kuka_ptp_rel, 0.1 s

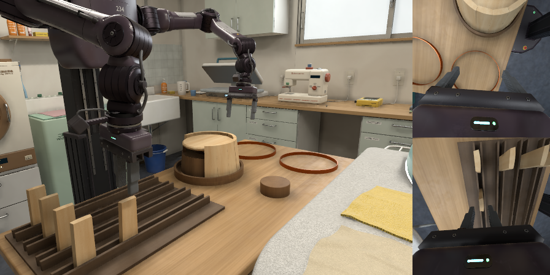R joints 85 35 -110 50 -75 14 23, 571 -349 159, -11 2 -99, -99 10 11, 30. L joints 102 68 -127 96 -57 12 -150, 450 356 171, 0 -21 -98, -100 -4 0, 100. Torso joints 864. Base. Camera 1026 -700 401, -56 79 -26, 82 57 -3

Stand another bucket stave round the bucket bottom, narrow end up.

; hold
